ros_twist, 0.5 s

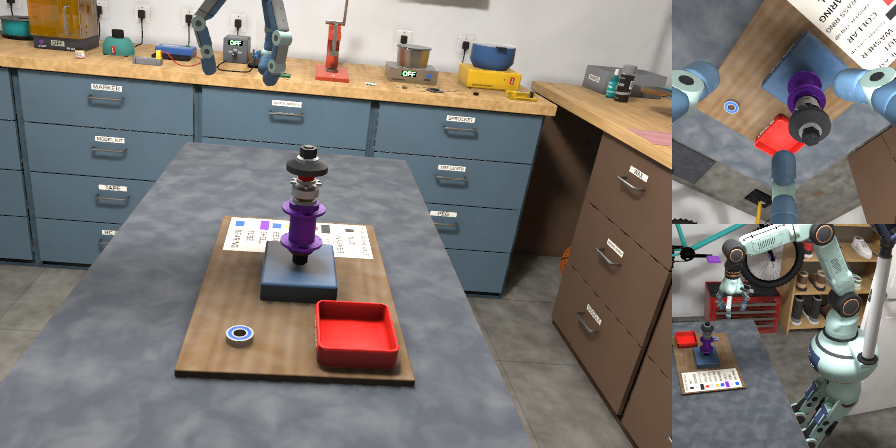R 501 76 1147, -2 -1 -100, 97 24 -2, 73, tips 0 -51 147, 36 21 147, -36 21 147. Base. Camera 630 -685 1271, 0 92 -40, 99 4 9

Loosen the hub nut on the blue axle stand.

twist: {linear: {x: 0.076, y: 0.054, z: -0.016}, angular: {x: -0.02, y: -0.02, z: -1.13}}
gripper: {position: 0.037}
thumb: {thumb_x: 0.000, thumb_y: 0.037, thumb_z: 0.000}
index: {index_x: -0.020, index_y: -0.011, index_z: 0.000}
middle: {middle_x: 0.020, middle_y: -0.011, middle_z: 0.000}
cmd_vel: {linear: {x: 0.000, y: 0.000}, angular: {z: 0.000}}
